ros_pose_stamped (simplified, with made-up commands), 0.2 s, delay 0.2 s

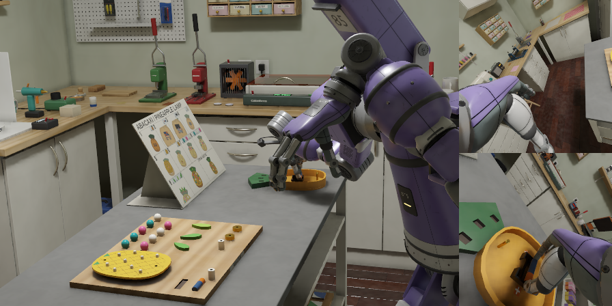R -56 -732 898, -26 16 -95, -52 -85 0, 30, tips 15 14 124, 15 74 126, 6 45 63, -10 43 56. L 427 234 1220, 0 0 -100, -100 0 0, 96, tips 15 12 123, 21 -106 124, 4 -106 125, -13 -107 122. Base. Camera 954 1235 1569, -35 -90 -26, -93 37 -4
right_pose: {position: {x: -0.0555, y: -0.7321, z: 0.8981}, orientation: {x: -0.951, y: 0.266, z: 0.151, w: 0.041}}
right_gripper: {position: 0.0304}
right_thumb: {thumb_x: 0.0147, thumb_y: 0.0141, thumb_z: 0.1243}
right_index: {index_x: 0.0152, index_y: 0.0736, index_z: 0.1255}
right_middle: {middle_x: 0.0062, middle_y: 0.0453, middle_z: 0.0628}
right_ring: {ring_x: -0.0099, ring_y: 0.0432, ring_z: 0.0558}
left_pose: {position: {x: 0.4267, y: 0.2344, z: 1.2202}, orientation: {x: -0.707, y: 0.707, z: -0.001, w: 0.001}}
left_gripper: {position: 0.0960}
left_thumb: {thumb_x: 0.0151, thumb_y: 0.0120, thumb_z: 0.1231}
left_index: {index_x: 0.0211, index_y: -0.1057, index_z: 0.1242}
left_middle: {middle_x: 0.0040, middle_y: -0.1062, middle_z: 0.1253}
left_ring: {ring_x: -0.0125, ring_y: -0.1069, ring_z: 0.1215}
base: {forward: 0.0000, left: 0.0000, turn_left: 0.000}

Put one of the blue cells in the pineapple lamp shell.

right_pose: {position: {x: -0.0562, y: -0.7333, z: 0.8928}, orientation: {x: -0.951, y: 0.266, z: 0.151, w: 0.041}}
right_gripper: {position: 0.0154}
right_thumb: {thumb_x: 0.0149, thumb_y: 0.0230, thumb_z: 0.1234}
right_index: {index_x: 0.0162, index_y: 0.0641, index_z: 0.1243}
right_middle: {middle_x: 0.0062, middle_y: 0.0454, middle_z: 0.0627}
right_ring: {ring_x: -0.0099, ring_y: 0.0428, ring_z: 0.0558}
left_pose: {position: {x: 0.4265, y: 0.2344, z: 1.2203}, orientation: {x: -0.707, y: 0.707, z: -0.001, w: 0.001}}
base: {forward: -0.0003, left: 0.0000, turn_left: 0.000}
